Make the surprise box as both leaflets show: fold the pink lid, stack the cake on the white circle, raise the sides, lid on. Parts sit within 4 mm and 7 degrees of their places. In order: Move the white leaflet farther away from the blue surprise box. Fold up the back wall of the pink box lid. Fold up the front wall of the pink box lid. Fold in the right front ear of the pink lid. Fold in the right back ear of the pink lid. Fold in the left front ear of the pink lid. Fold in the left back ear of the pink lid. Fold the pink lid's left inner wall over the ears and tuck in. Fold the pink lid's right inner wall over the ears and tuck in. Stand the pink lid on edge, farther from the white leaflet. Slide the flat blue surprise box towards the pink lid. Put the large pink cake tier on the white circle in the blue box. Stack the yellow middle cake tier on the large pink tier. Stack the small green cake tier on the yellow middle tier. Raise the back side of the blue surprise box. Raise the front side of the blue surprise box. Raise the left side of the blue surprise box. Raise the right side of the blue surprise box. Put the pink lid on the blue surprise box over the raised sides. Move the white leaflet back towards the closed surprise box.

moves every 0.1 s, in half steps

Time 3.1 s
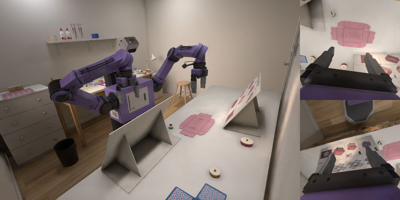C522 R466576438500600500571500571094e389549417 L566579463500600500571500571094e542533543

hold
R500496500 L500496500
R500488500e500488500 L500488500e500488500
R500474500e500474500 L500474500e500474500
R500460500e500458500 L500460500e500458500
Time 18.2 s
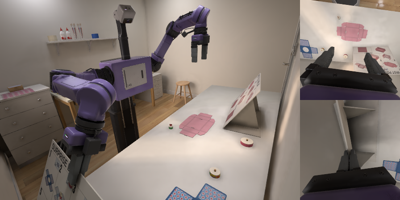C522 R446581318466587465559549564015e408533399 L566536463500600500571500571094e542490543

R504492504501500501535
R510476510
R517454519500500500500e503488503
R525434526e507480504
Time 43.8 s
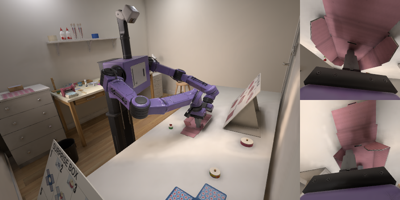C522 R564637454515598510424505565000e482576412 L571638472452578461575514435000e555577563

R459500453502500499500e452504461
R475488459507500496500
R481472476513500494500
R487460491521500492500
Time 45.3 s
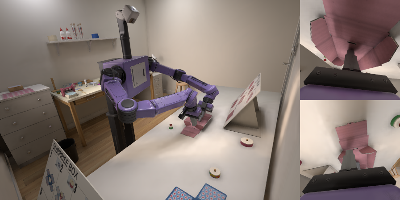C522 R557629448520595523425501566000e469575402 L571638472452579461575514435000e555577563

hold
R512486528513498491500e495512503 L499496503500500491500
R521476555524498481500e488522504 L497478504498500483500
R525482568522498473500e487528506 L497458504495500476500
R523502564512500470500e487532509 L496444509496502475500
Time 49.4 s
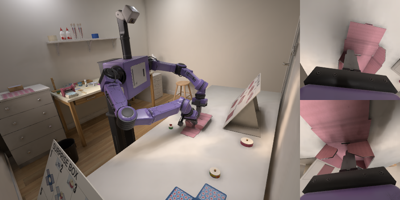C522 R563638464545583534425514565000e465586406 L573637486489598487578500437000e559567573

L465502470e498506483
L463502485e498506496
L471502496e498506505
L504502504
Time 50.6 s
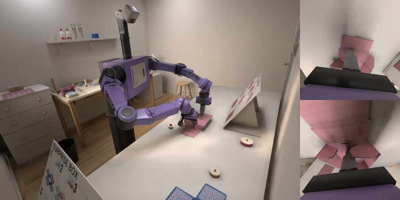C522 R563638464545583534425514565000e465586406 L582637491489598486578500437000e559567576

L611500471491500487500e497506450
L609502441487500482500e494510425
L595504421486500480500e490510409
L545504415e487506419
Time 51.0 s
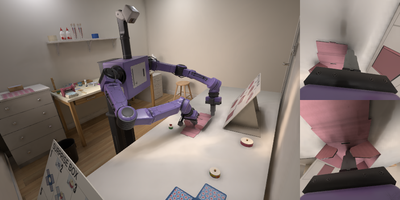C522 R563638464545583534425514565000e465586406 L601637484496598480577490437000e558568564

L498504425
L462502456499500498500
L452502488504500503500
L458502514504500504500
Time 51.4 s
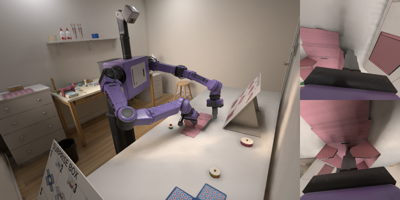C522 R563638464545582534425514565000e465586406 L598637476499598479577487437000e557568559

L465504524505500506500
L462506523506500508500
L457504517506500508500e502504526
L451502504506500508500
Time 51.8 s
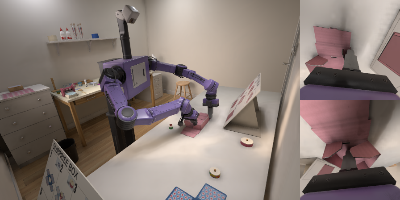C522 R563638464545583534425514565000e465586406 L591637480496598482577492437000e558568564

L448502495
L452502484503500505500
L456502475503500505500
L469502464502500504500
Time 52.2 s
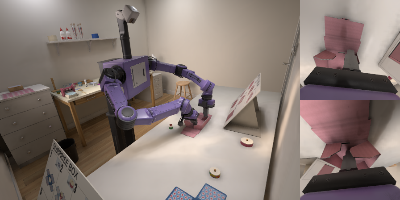C522 R563638464545583534425514565000e465586406 L583637478493598483578495437000e558568564

L483502457500500500500
L496502457496502497500
L505502466
L505500502500500500500e498508505
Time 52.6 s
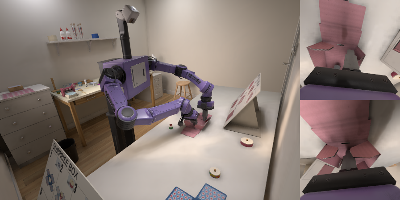C522 R563638464545583534425514565000e465586406 L581637471493598483577494437000e557568559

L507500537502500504500
L522502554
L543502555500500500500
L549498572504500503500
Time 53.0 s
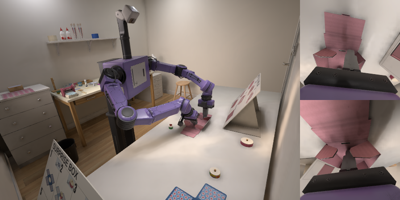C522 R563638464545583534425514565000e465586406 L584637478492598483577495437000e558568564

L544492592506500508500e506492562
L529492580506500508500
hold
hold
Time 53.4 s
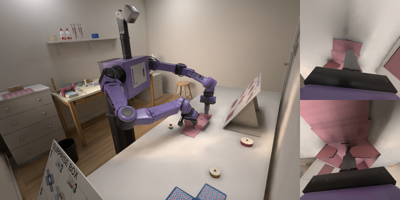C522 R563638464545583534425514565000e465586406 L589635491489598486578499437000e559567573

hold
hold
L502502499
L503502501503496501500
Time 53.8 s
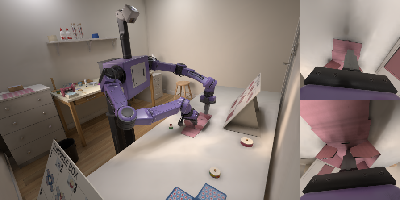C522 R563638464545583534425514565000e465586406 L589635491489598486577500437000e559567573

L504502503503486501500
L505502506504472500500
L507502510504454500500
L511502513507440501500e501492515
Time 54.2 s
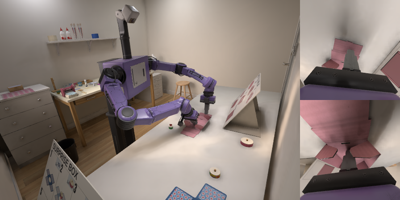C522 R563638464545583534425514565000e465586406 L590635492491599487586501448000e559566574

L513502516508432503500e502492513
L513502516510430502500e501492511
L511502517510428502500
L511502517510428502500
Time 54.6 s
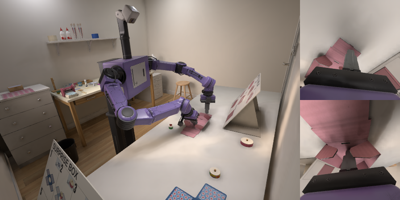C522 R563638464545583534425514565000e465586406 L591636495495599489599503487000e560564576

L511502517508430503500
L511502517510430502500e501486506
L511502517509430500500e502490504
L511502517509430500500e503488501
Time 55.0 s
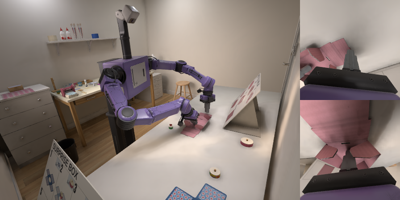C522 R563638464545583534425514565000e465586406 L593635498498600492597504524000e560562576

L509502518510430502500e502486499
L509502518508432503500e502490499
L508500516508436503500
L508502512507448501500
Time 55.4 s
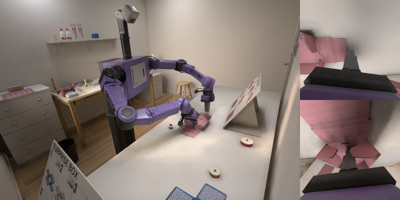C522 R563638464545583534425514565000e465586406 L594636502500600497576502565000e560560576

L506502508504462500500
L504502504503476501500
hold
hold
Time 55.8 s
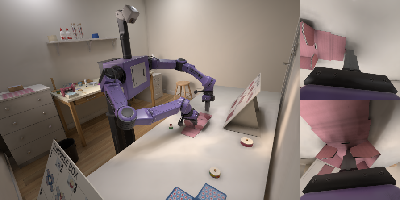C522 R563638464545583534425514565000e465586406 L595635503500600499563500578000e561558576

hold
L503514496
L504526496502502499500
L503530496
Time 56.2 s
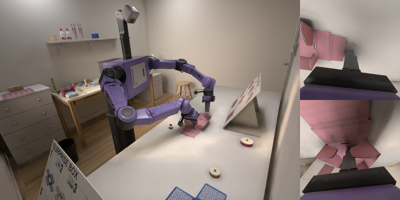C522 R563638464545583534425514565000e465586406 L595636503500600500563500578000e560559575

L503524496
L501516497
L500512496
L498508492
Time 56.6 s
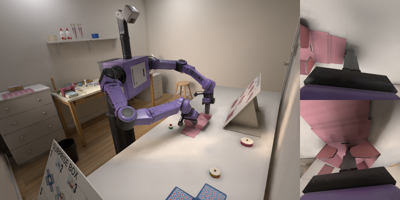C522 R563638464545583534425514565000e465586406 L595640502500600500564500577000e560560574

L496506491
L495506489
L495506489
L496502491
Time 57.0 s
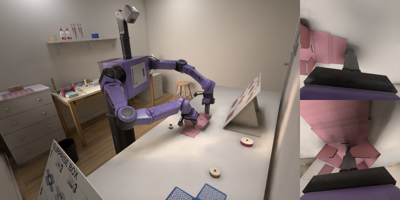C522 R563638464545583534425514565000e465586406 L594640502501600501564499577000e560560573

L496496493496500502500
L497492495492500506500e501504511
L497486495486500512500e499508521
L496482493478500518500e499512525
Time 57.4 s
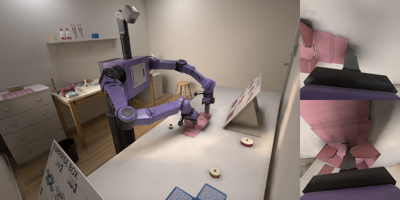C522 R563638464545583534425514565000e465586406 L594639501498600497564503577000e560560575

L496478491473500522500e497510530
L495478489469500527500e495516531
L494476487465500529500
L490476485462500530500
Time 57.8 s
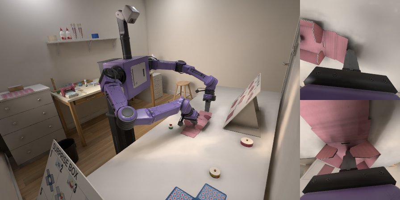C522 R563638464545583534425514565000e465586406 L593635500484597481561525575000e560563580

L489474483462500530500
L487472479462500530500
L485470479465500529500
L482468473475500521500
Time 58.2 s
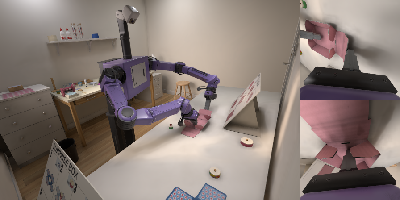C522 R563638464545583534425514565000e465586406 L592631498470588463556548568000e559565584

L478470469
L472480462e501502493
L467494456e499506489
L466508454
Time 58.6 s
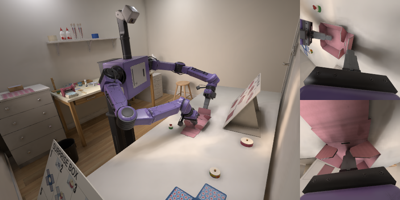C522 R563638464545583534425514565000e465586406 L587626493464582456552557563000e559566583

L473518464
L504526500
L536536540
L552552559
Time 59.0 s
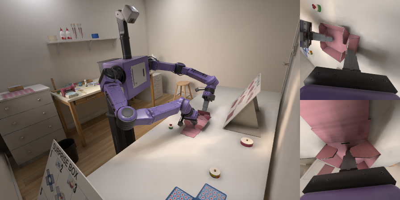C522 R563638464545583534425514565000e465586406 L585629490464582456552557563000e558567582

R501510497500500504500 L548564556
R502484499509498513500e514492502 L531556536
R504452498514496524530e527476500
R492426484504496530500e534456492
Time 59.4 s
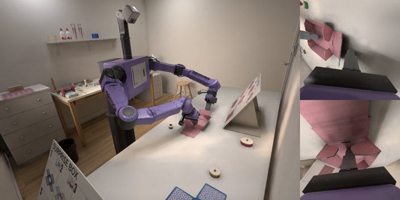C522 R564636464539584538424507565012e467585406 L592638498463582456552558563000e558570582

R474422470487498531540e533440486
R461448457471498532528e527442487
R461476453466498530500e522452491 Le498506501
R472496462475500521500
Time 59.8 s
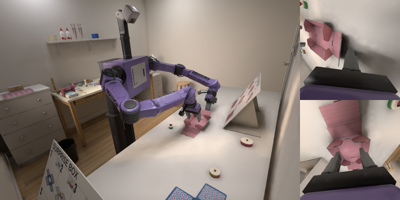C522 R559626458523593528423500564058e472576404 L592638499464582456552557563000e558570582

R485502479486500512500
hold
hold
hold
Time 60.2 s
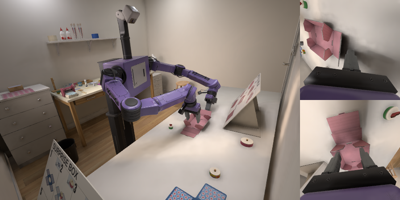C522 R557626455519596523423500564058e473574404 L592638498464582456552557563000e557571582

hold
hold
R498498501
L498498501
hold
